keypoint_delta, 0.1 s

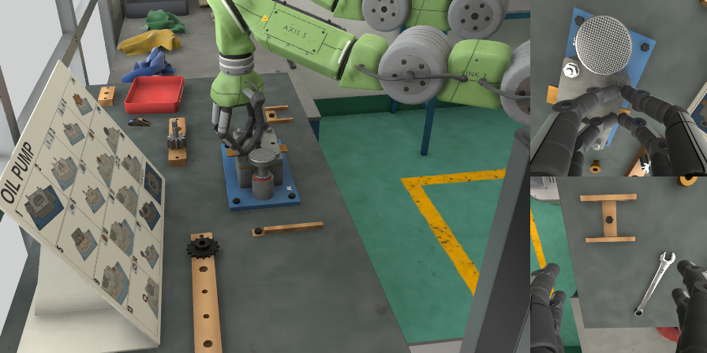R -17 494 1274, 0 100 0, -99 0 -13, 126, tips 18 -74 147, 18 74 146, -18 74 147, -18 -75 147. L -55 515 915, 0 100 0, -90 0 -44, 1, tips 18 10 147, 18 -8 147, -18 -7 147, -18 6 147. Base. Camera 606, -1 54 84, 100 2 0

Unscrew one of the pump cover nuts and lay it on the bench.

R499500500t500500499i500500500m500501500r500500500 L494502496508499496493499502t500479489i500528483m500527483r500473483 B500500500
